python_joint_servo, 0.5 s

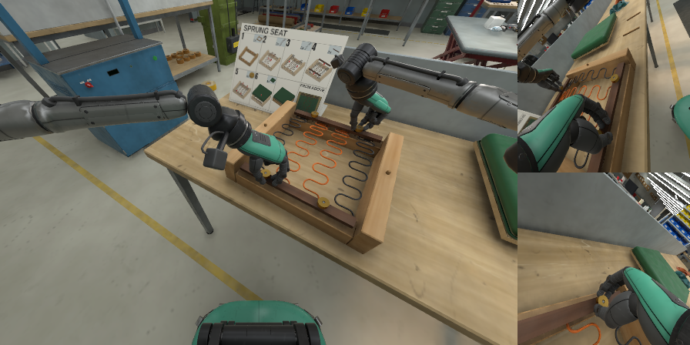R joints 103 38 -93 71 54 -101 108, 650 -323 81, 1 -4 -100, 23 -97 4, 14, tips 17 33 124, 23 60 125, 5 64 125, -10 43 56, -22 42 51. L joints 105 41 -96 113 101 -47 -17, 433 -24 80, 0 -4 -100, -10 99 -4, 13, tips 15 -33 124, 24 -61 125, 7 -61 125, -10 -40 66, -22 -39 59. Torso joints 176. Base. Head 0 38. Camera 177 1 414, 64 0 -77, 0 -100 0
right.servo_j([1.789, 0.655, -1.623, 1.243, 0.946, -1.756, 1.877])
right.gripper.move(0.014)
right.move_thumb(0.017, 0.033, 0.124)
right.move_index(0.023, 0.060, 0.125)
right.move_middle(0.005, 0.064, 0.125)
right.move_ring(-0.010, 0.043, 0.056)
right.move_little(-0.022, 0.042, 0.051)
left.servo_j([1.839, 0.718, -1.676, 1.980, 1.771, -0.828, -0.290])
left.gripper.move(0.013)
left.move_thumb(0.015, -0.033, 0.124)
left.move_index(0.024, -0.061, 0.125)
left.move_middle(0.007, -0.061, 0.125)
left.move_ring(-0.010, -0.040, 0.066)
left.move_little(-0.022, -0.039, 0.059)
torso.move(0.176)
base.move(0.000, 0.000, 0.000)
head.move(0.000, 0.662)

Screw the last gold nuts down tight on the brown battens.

right.servo_j([1.789, 0.645, -1.623, 1.225, 0.944, -1.763, 1.880])
right.gripper.move(0.000)
right.move_thumb(0.019, 0.062, 0.112)
right.move_index(0.021, 0.044, 0.119)
right.move_middle(0.006, 0.046, 0.118)
right.move_ring(-0.011, 0.042, 0.056)
left.servo_j([1.842, 0.723, -1.672, 1.984, 1.775, -0.832, -0.291])
left.move_thumb(0.015, -0.034, 0.124)
left.move_index(0.024, -0.060, 0.125)
left.move_middle(0.006, -0.060, 0.125)
left.move_ring(-0.010, -0.041, 0.066)
left.move_little(-0.021, -0.039, 0.059)
base.move(0.000, 0.000, -0.001)
